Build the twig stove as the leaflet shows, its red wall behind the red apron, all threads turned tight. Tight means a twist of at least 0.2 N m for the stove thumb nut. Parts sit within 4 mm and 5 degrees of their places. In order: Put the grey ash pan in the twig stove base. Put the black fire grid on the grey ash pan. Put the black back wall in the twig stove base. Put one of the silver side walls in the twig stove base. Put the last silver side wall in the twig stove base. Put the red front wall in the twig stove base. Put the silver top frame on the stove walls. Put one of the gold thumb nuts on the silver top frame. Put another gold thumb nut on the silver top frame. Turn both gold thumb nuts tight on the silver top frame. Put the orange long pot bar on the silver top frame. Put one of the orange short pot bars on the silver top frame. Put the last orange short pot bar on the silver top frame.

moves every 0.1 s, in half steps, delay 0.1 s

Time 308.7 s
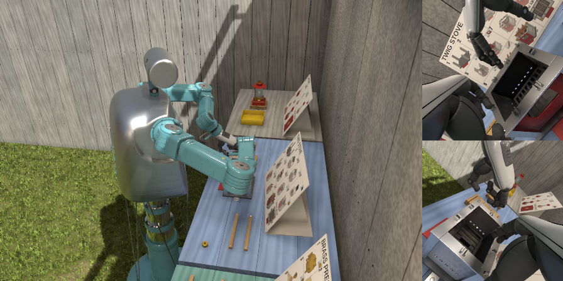C530 R527733579501600501518499598096t515488623i523606624m506606625e513675484 L511733615506596527402500519017t517476607i517430608m506457574e477680679

hold
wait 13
R500474500t500509501i501494501m500496500
R500446500t500514501i501488501m500490500
R500424500t500516501i500486500m500487500e503460495
R503416497t500514500i500488500m500487500e501460496
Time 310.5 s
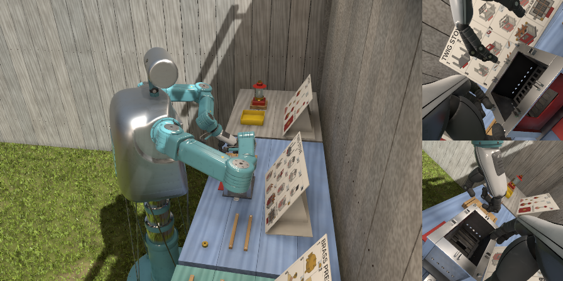C530 R527723579501600501518499598079t515501624i524593625m506597625e514670483 L511733615506596527402500519017t517476607i517430608m506457574e477680679

R513412493500504500500t500514500i500488500m500488500e499464496
R525416484500508500500t500513500i500487500m500488500e493468489
R545428471500514500500t500511500i500488500m500488500e488472484
R563440461500518500500t500503500i500495500m500488500
R577462451500524502500t500502500i500495500m500495500
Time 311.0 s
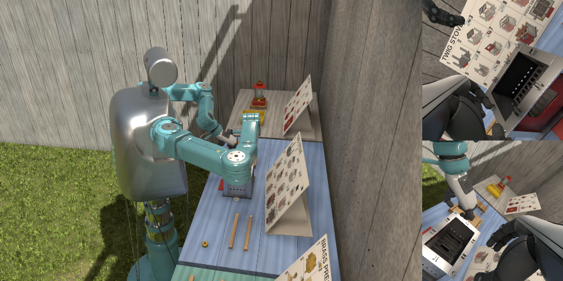C530 R536702573501600501527498596043t515518624i524576625m506577625e511662480 L510733615506596527402500519017t517476607i517430608m506457574e476679679

R590478444500528500500t500502500i500497500m500496500
R593490442498528500500t500509499i500495499m500497499
R591492442500528500500t500501500i500499500m500498500
R592494444500528500500t500506499i500496499m500497499
R593494442500530498500t500497501i500501501m500501501
